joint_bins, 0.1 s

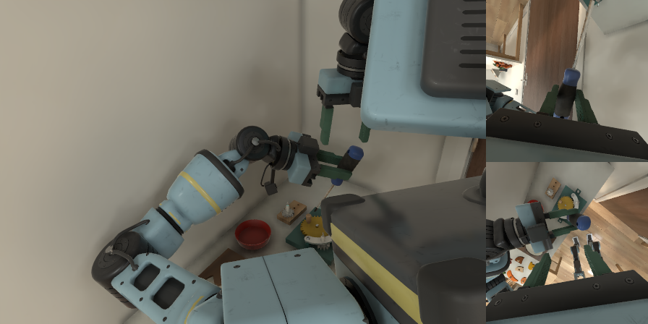R joints 139 8 -80 87 -68 98 86, 430 45 347, 1 10 -100, -3 -99 -10, 64. L joints 90 41 -58 108 -65 54 -52, 476 25 240, -6 -92 -39, 98 -13 14, 32. Torso joints 406. Base. Camera -118 282 695, 83 -7 -56, -15 -98 -9

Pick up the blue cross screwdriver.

127 128 127 129 127 127 128 148 118 138 133 138 146 114 124 0 128 128 128 128
